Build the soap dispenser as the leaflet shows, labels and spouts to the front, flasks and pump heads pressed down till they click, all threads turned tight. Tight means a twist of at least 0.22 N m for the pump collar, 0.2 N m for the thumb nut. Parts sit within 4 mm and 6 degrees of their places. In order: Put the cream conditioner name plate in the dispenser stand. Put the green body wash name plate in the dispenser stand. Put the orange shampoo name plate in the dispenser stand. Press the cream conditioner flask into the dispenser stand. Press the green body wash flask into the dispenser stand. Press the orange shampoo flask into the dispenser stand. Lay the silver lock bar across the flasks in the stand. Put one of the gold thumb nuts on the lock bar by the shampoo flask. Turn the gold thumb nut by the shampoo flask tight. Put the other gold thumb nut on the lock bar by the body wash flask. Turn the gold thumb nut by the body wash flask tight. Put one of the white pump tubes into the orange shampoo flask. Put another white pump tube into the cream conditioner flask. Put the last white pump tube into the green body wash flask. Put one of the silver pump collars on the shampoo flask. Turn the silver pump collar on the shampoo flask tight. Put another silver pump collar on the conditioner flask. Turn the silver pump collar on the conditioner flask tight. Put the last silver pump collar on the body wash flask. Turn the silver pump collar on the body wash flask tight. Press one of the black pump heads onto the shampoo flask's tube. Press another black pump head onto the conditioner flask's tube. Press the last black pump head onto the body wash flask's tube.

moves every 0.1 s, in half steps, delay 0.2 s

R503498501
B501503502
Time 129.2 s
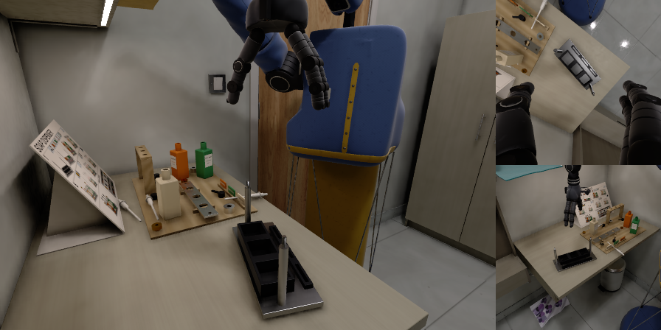C518 R512509382500600501586500450153t500408677i515590678m485590678e457402477

B502509508
B503518516
B505528525
B506537533
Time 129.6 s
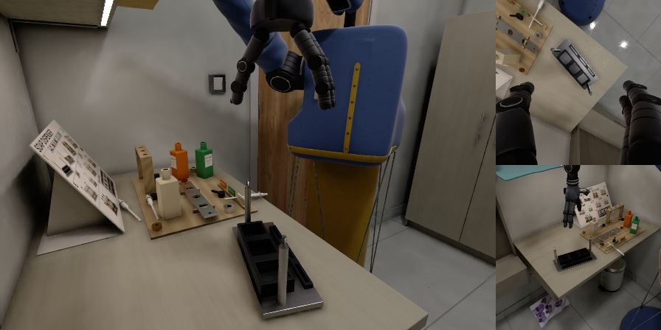C518 R518509378501600500588499452153t500408677i515590678m485590678e461402470

B507545540
B508552545
B509558550
B510563555
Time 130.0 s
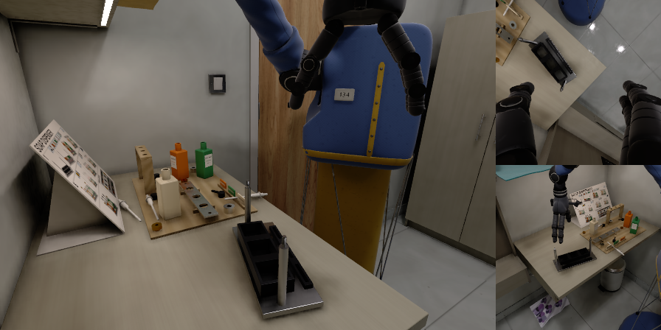C518 R552509358500600501593500462153t500408677i515590678m485590678e484402443

B510566559
B510567560
B510569560
B510568559
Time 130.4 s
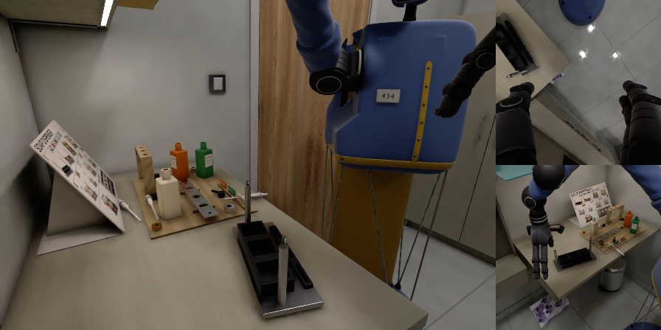C518 R605509335500600501598500479153t500408677i515590678m485590678e524402408

B510565557
B509562554
B509557550
B508551545
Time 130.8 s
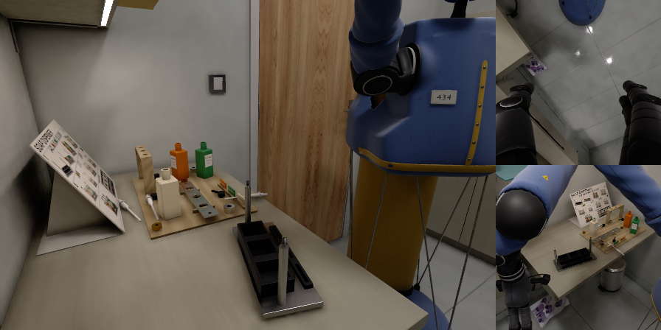C518 R661509323500600501600500496153t500408677i515590678m485590678e568401381

B507543538
B506535531
B505526523
B503517515
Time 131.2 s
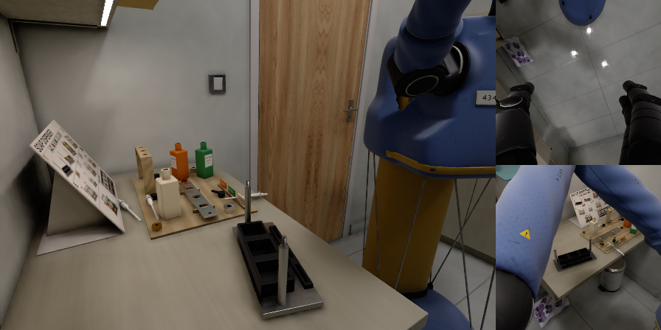C518 R701509320499600501600501508153t500408677i515590678m485590678e601401367

hold
hold
hold
R501502502500500500500
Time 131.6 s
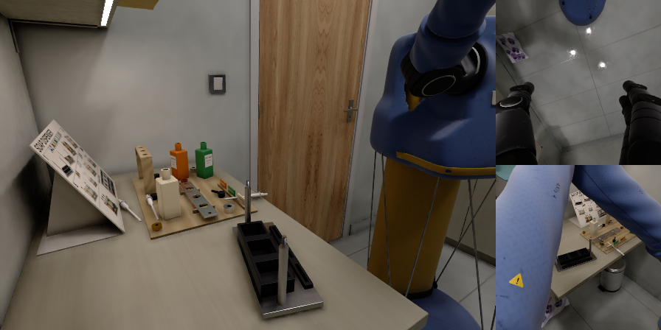C518 R710509320500600501599500510153t500408677i515590678m485590678e609401364

R507514501e507518496
R508530502e505534497
R504544503e500548496
R502550504e498552492
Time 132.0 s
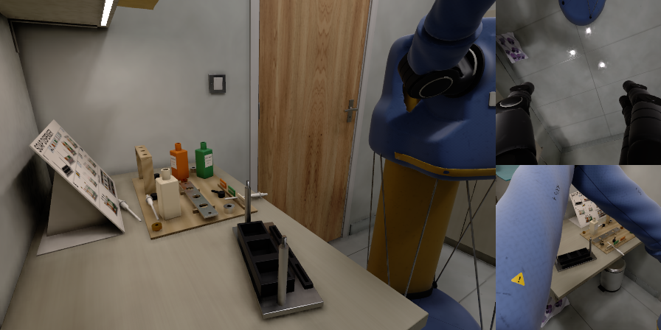C518 R710513320499600501599500510153t500408677i515590678m485590678e610405364

R500546504e499550494
R502540504e500546496
R502536504e501544497
R504534503e500542500
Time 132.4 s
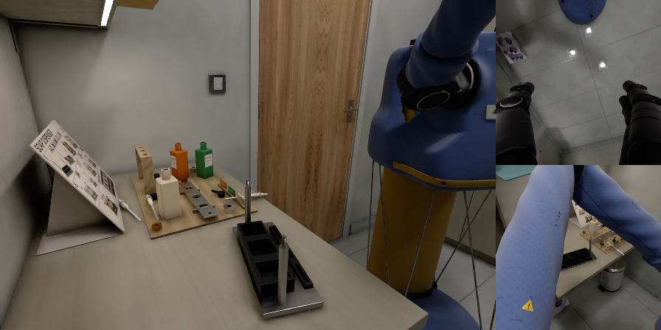C518 R709523320500600501599500510153t500408677i515590678m485590678e609415363

R501524502e502536504
R501508502
hold
hold
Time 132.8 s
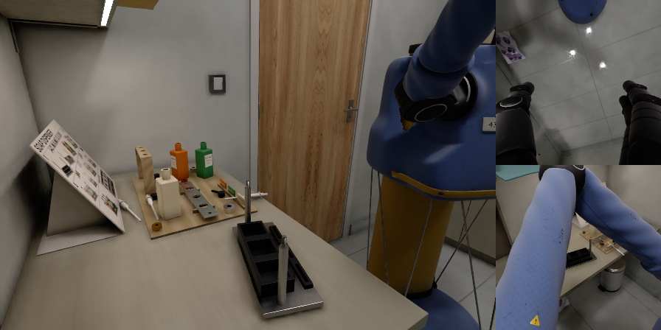C518 R709529320500600501599500510153t500408677i515590678m485590678e609421364

hold
hold
R491506505
R478514510
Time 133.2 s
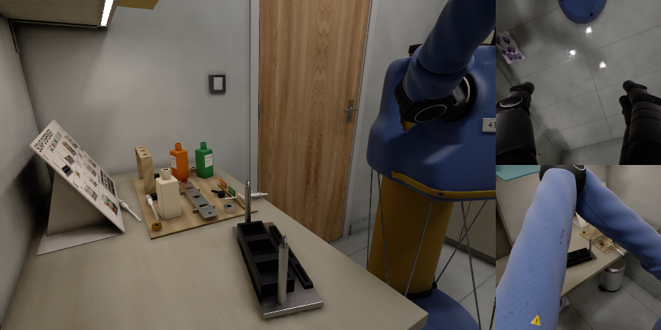C518 R709529320500600501599500510153t500408677i515590678m485590678e609421364

R459526513
R446536518
R435542519
R433546520e436526503
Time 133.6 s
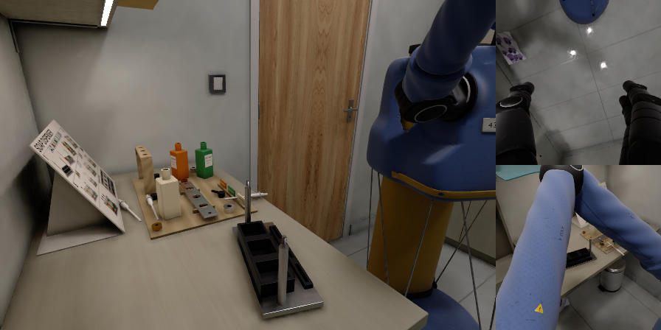C518 R701534322500600501599500510153t500408677i515590678m485590678e601425363

R440542519e443522503
R449534518e451522501
R462526514e462520500
R475518509
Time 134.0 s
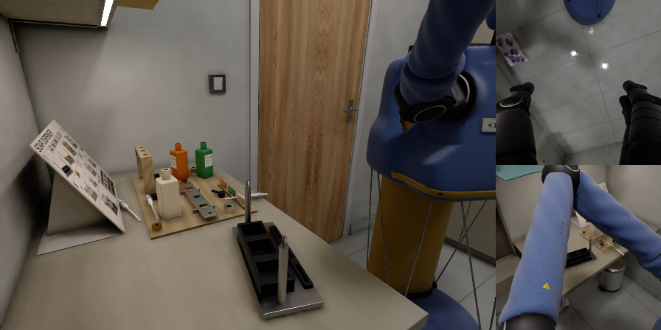C518 R687543326500600501599500510153t500408677i515590678m485590678e588429365

R488506504
hold
hold
hold
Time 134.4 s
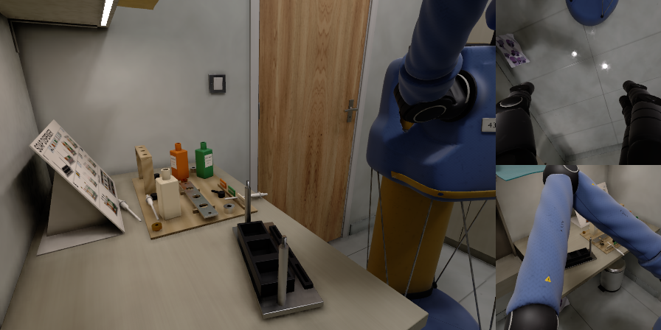C518 R683546327500600501599500510153t500408677i515590678m485590678e584431365

hold
hold
R505496504
R506494503
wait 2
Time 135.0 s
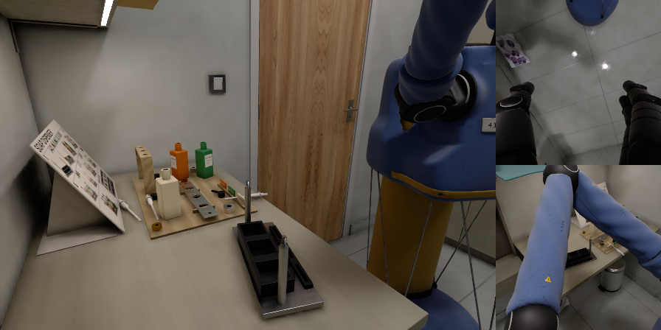C518 R684546327500600501599500510153t500408677i515590678m485590678e585431365

R502498504
hold
B501501498
B503501493
B505501486
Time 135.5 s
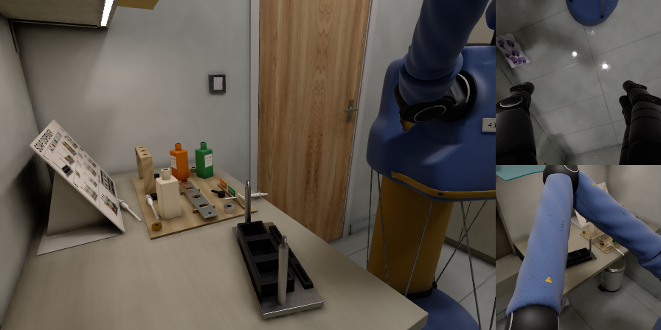C518 R684546327500600501600500510153t500408677i515590678m485590678e585431365

B507501478
B510501471
B512501465
B514501458
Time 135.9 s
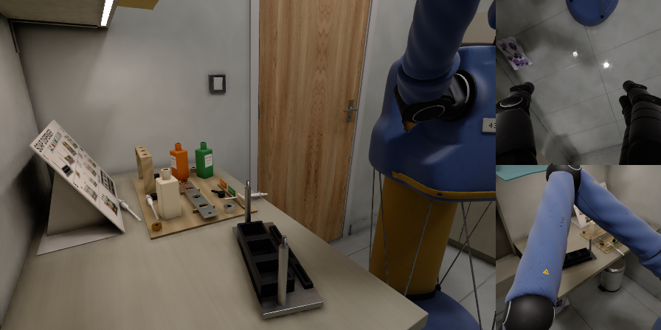C518 R674546324500600501600500504153t500408677i515590678m485590678e578431369

B517501451
B519501446
B520501441
B522502435
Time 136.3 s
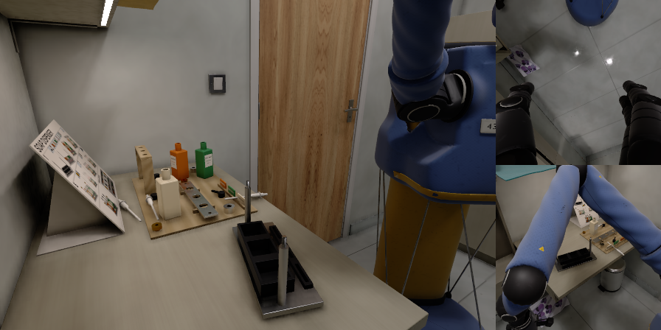C518 R652546322500600501599500490153t500408677i515590678m485590678e563431379

B523502431
B525501427
B526501423
B527501421
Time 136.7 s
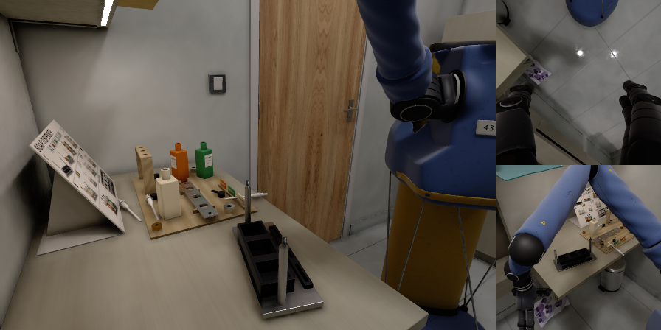C518 R620546323500600501595500469153t500408677i515590678m485590678e544431398

B528502418
B529502417
B529501416
B529501416
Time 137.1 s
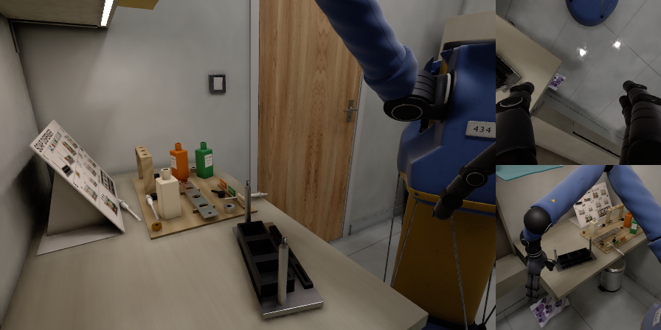C518 R582546334500600501585500447153t500408677i515590678m485590678e527431425

B529501415
B528501416
B528501418
B527502420
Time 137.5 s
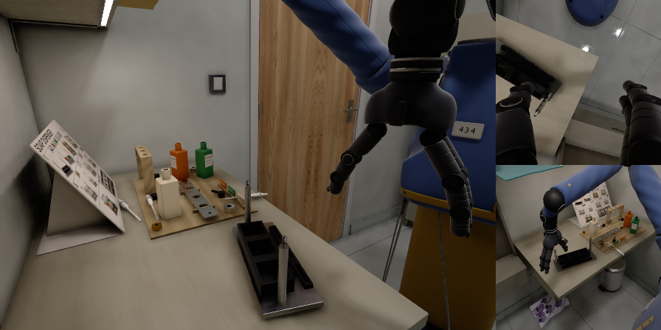C518 R547546354501600501569500427153t500408677i515590678m485590678e517431456

B526502422
B526501425
B525501430
B523501434
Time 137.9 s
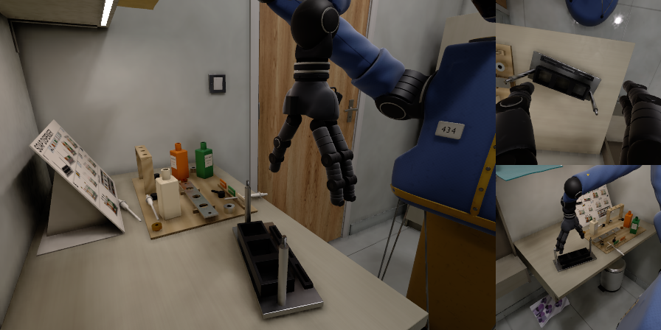C518 R521546380501600501550500413153t500408677i515590678m485590678e515431486

B520501439
B519502443
B518502448
B515501455
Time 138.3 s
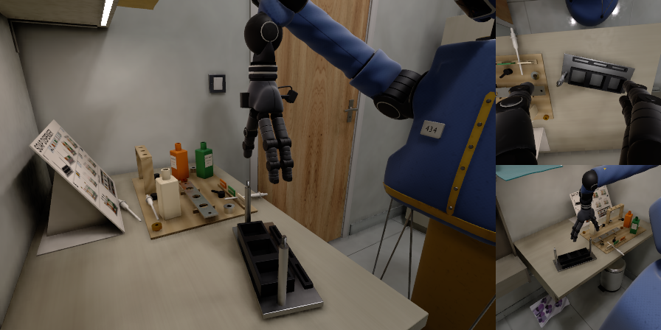C518 R505546405501600500533500405153t500408677i515590678m485590678e519431510

B513501462
B511501468
B509501475
B506500482
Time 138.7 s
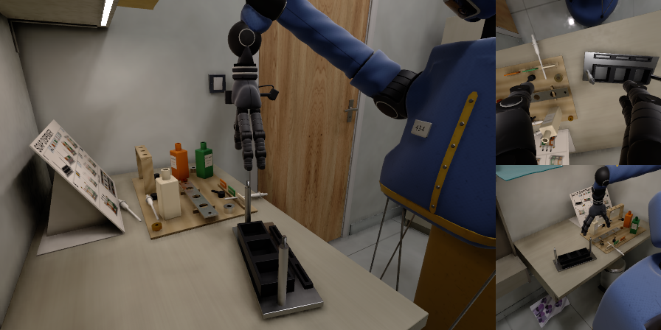C518 R497546422501600500521500402153t500408677i515590678m485590678e524431525

B504500489
hold
hold
hold
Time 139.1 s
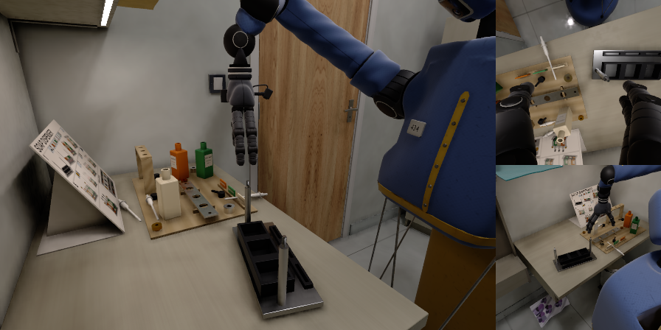C518 R494546427501600500517500402153t500408677i515590678m485590678e525431529

hold
R502498499500498500500t500501500i500499500m500499500
R503502501500492500500t500509500i500491500m500491500
R505508504500482500500t500512500i500488500m500488500
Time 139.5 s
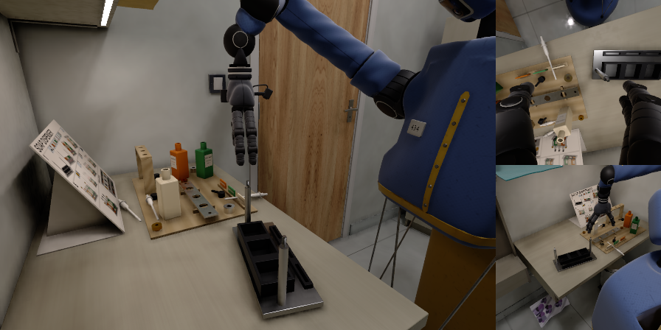C518 R494546427501600500518500402153t500408677i515590678m485590678e525431529

R505518509500470500500t500511500i500489500m500489500
R503524514500460500500t500509499i500490499m500490499
R502530517500450500500t500507500i500489500m500489500e499510514
R501532520498444501500t500506500i500489500m500489500e500510516
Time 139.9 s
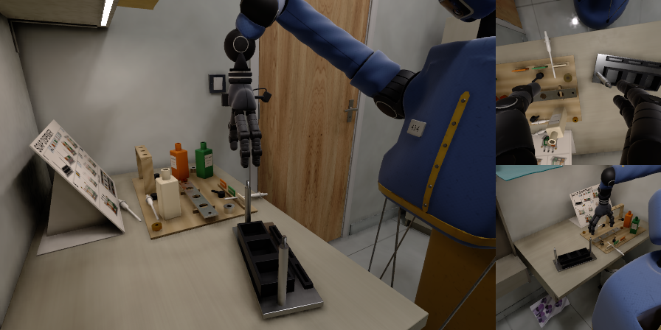C518 R495550429501600501538500408132t500422677i515576679m485576679e525432531

R502532521498444501500t500506500i500488500m500488500e498512517
R501532522500444500500t500507500i500489500m500489500e495514516
R500534521501444502500t500507500i500489500m500489500e496514514
R500534521500444500500t500508500i500488500m500488500e497514515
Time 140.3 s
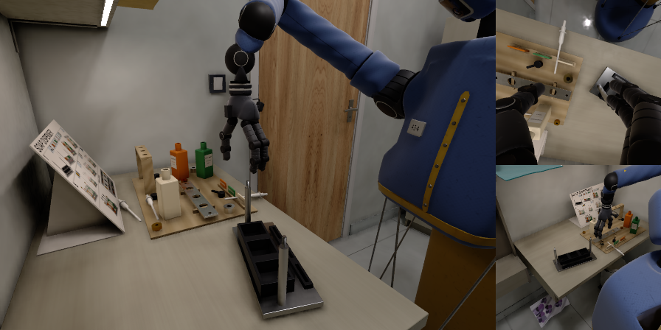C518 R495557434501600500573499432109t500430677i515562678m485562678e524434533

R500532521498444501500t500508500i500488500m500488500e498514517
R498530522498444501500t500509500i500488500m500488500
R500530521501442502500t500509500i500488500m500488500
R499530519501442502500t500509500i500488500m500488500
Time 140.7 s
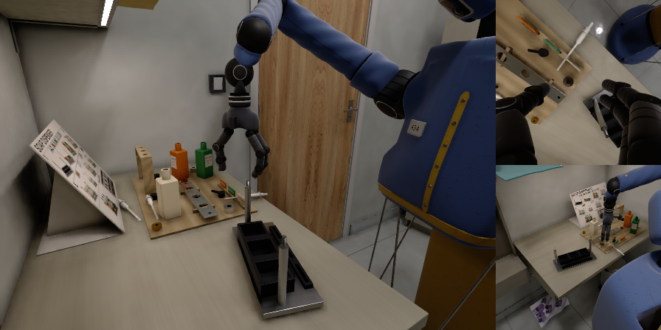C518 R494565439501600500595499468086t500440677i515548678m485548678e524436536

R500530518500444500500t500509500i500488500m500488500e485542526
R499530519498444501500t500511500i500488500m500488500e485546531
R499530519499444503500t500511500i500487500m500487500e490532524
R501528515501446502500t500512500i500489500m500489500e494516510
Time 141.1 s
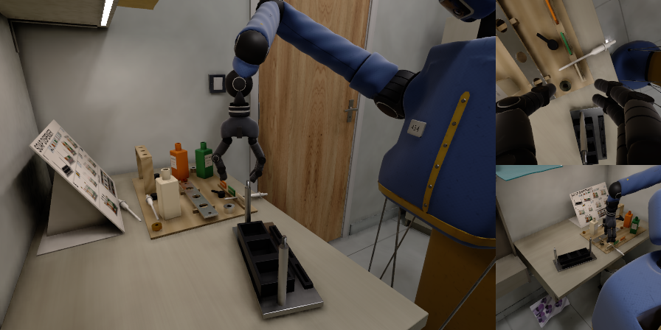C518 R493572444501600500599499512061t500451677i515534678m485534678e522442541

R503530510501454502500t500512500i500494500m500494500e492518506
R504532507501466502500t500513500i500496500m500496500e484534513
R503528505501482502500t500513500e480546518
R501520502500494500500t500503499i500496499m500496499e484538513
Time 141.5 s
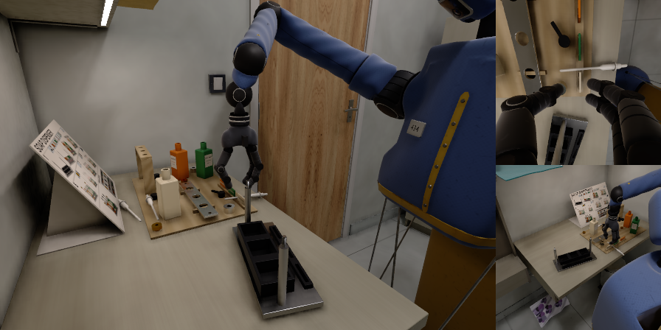C518 R493579446500600500589500545036t500466677i515524678m485524678e520447542

R502508499t500510496i500491497m500491497e491522509
Rt500504499i500498499m500498499
Rt500511497i500495498m500495498
Rt500514496i500492497m500492497
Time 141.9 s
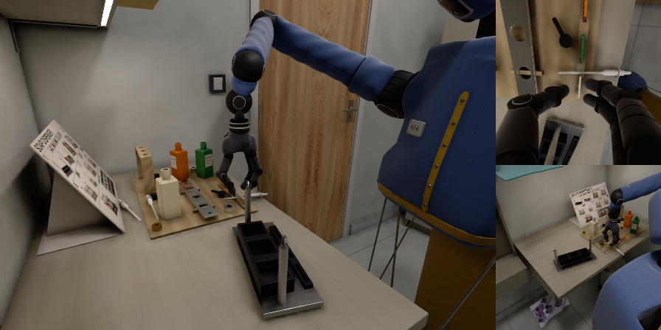C518 R493582447500600500588500547019t500476675i515518677m485518677e518452544

Rt500498502i500505502m500505502
hold
hold
hold
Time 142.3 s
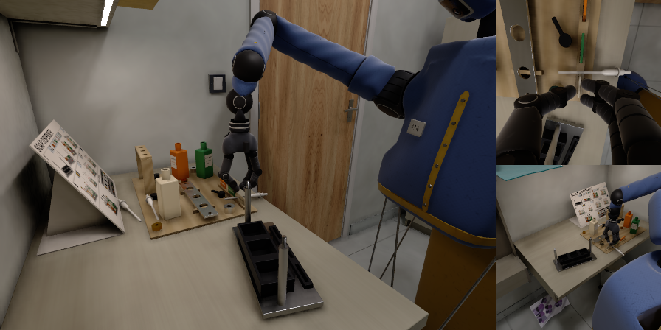C518 R493582447500600500588500547018t500479676i515519677m485519677e518452544

R502498499t500499500i500501500m500501500
R503498501
hold
hold
hold
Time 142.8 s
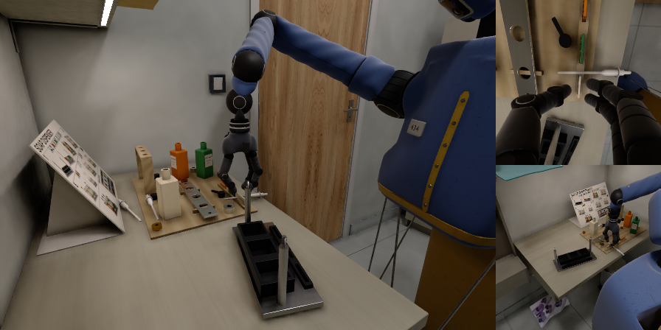C518 R493582447500600500588500547024t500476677i515523678m485523678e518452544

R506508494t500505500i500494500m500494500
R509520491
R508528494t500505500
R504528495t500505500i500494500m500494500
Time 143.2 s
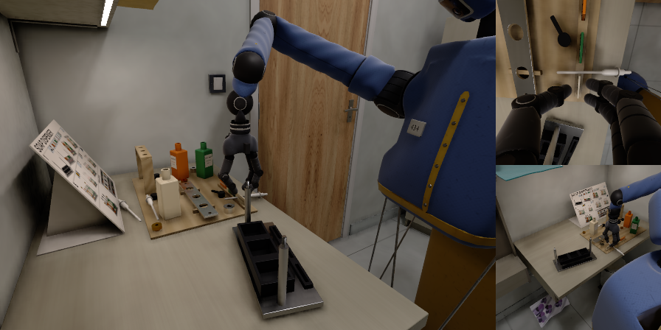C518 R494585446500600500588500547017t500479677i515519678m485519678e517453543

R505522497t500505500i500494500m500494500
R504514498t500505500i500494500m500494500
Rt500505500i500494500m500494500
R502500499t500505500i500494500m500494500
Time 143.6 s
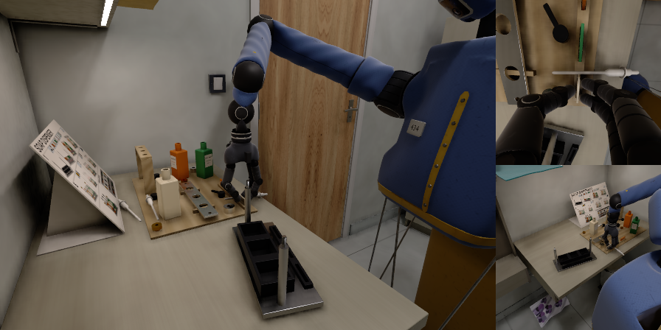C518 R495590446500600500588500547005t500485677i515512678m485513678e514456542

Rt500504498i500496498m500496498
Rt500514493i500489494m500489494
Rt500523487i500482490m500482490
Rt500525486i500479489m500479489
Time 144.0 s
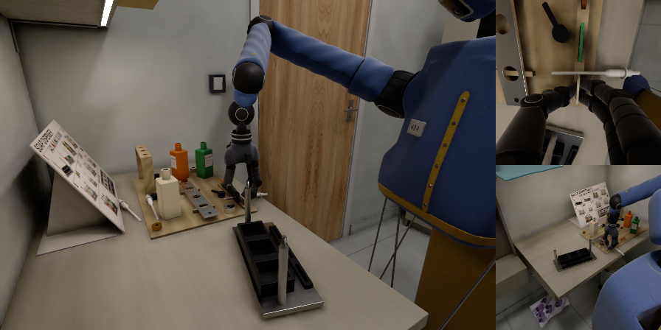C518 R495591446500600500588500547000t500488676i515510678m485510678e514457542

hold
Ri500479490m500479490
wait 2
R501482497
R503468496e512484505
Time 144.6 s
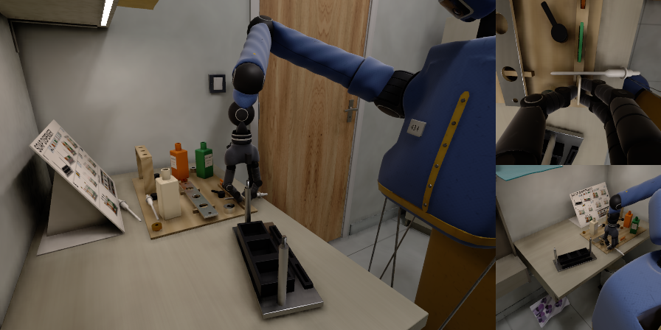C518 R495591446501600500588500547000t500489675i515510678m485510678e514457542

R512462493e514476506
R524460485498502501500
R548450467498504501500
R569444452497506499500
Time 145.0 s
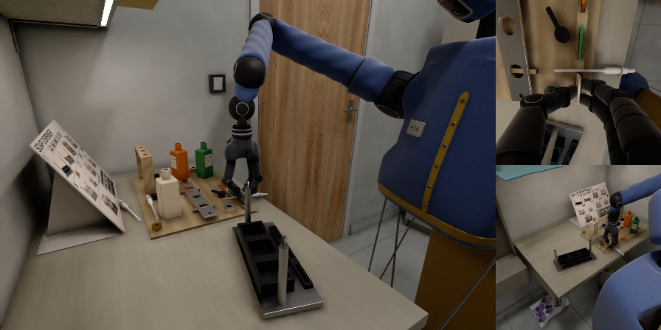C518 R496585445500600500588500547000t500489675i515510678m485510678e517452543

R579450435496508497500e503470467
R578460425496510497500e494472451
R570472410498512496500e484478427
R558486401502512495500e473488408
